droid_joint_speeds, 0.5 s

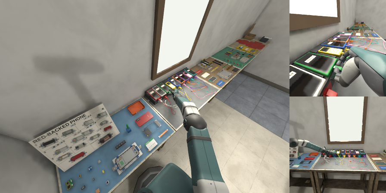R joints -45 81 45 -2 58, 630 619 62, -2 70 -71, 100 4 2, 1, tips 18 35 106, 19 57 109, 6 45 62. Torso joints 698. Base. Head 52 50. Camera -12 233 825, 40 51 -77, 79 -62 0

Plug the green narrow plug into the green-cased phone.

[-0.01, 0.03, -0.07, 0.04, 0.02, 1.00, 0.000, 0.000, 0.000, 0.000, 0.000, 0.000, 0.000, 0.000, 0.000, 0.000, 0.000, 0.000, 0.000, 0.00, 0.00]
